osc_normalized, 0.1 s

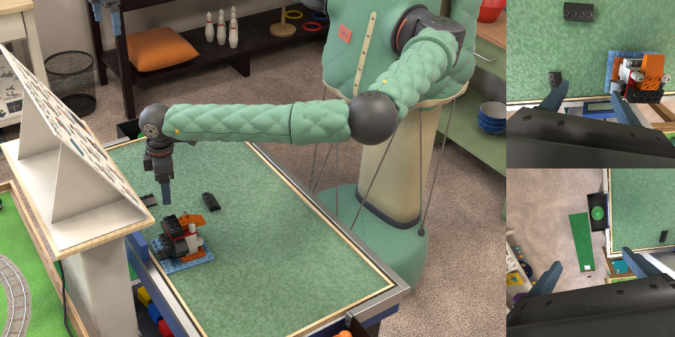R 774 -411 370, 0 0 -100, 0 100 0, 110. L 899 91 134, 0 0 -100, 39 92 0, 77. Base. Camera 1488 1254 1198, -48 -63 -61, -80 60 1

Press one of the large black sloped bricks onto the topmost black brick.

[0.000, 0.000, 0.000, 0.000, 0.000, 0.000, -1.00, 0.001, -0.029, -0.018, 0.001, 0.001, 0.114, -0.41, 0.000, 0.000, 0.000]
